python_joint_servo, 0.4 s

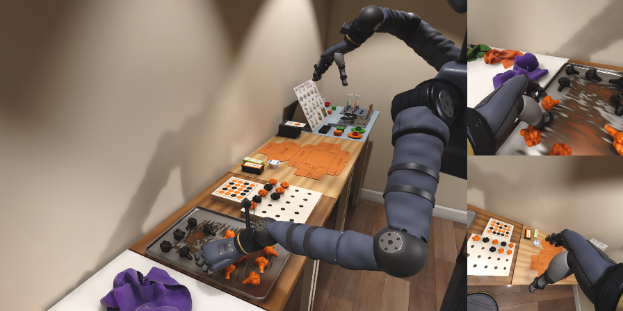R joints 120 15 -84 108 85 -96 93, 440 34 476, 0 0 -100, 100 0 0, 96, tips 15 -12 123, 21 106 124, 4 106 125, -13 107 122, -28 104 102. L joints -29 45 13 96 -4 -38 106, 410 592 27, 51 -3 -86, -31 -94 -16, 19, tips 15 -23 124, 15 -70 125, 6 -44 72, -10 -40 64, -21 -39 58. Torso joints 840. Base. Camera -187 1017 673, 69 -60 -40, -66 -75 1
right.servo_j([2.097, 0.258, -1.470, 1.888, 1.483, -1.673, 1.619])
right.gripper.move(0.096)
right.move_thumb(0.015, -0.012, 0.123)
right.move_index(0.021, 0.106, 0.124)
right.move_middle(0.004, 0.106, 0.125)
right.move_ring(-0.013, 0.107, 0.122)
right.move_little(-0.028, 0.104, 0.102)
left.servo_j([-0.513, 0.794, 0.220, 1.667, -0.066, -0.671, 1.851])
left.gripper.move(0.019)
left.move_thumb(0.015, -0.023, 0.124)
left.move_index(0.015, -0.070, 0.125)
left.move_middle(0.006, -0.044, 0.072)
left.move_ring(-0.010, -0.040, 0.064)
left.move_little(-0.021, -0.039, 0.058)
torso.move(0.840)
base.move(0.000, 0.000, 0.000)

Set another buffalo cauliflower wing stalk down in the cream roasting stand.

right.servo_j([2.097, 0.259, -1.469, 1.887, 1.484, -1.674, 1.618])
left.servo_j([-0.573, 0.894, 0.228, 1.794, 0.023, -0.774, 1.833])
left.gripper.move(0.004)
left.move_thumb(0.016, -0.031, 0.123)
left.move_index(0.016, -0.062, 0.123)
left.move_middle(0.006, -0.044, 0.069)
left.move_ring(-0.009, -0.040, 0.060)
left.move_little(-0.020, -0.039, 0.054)
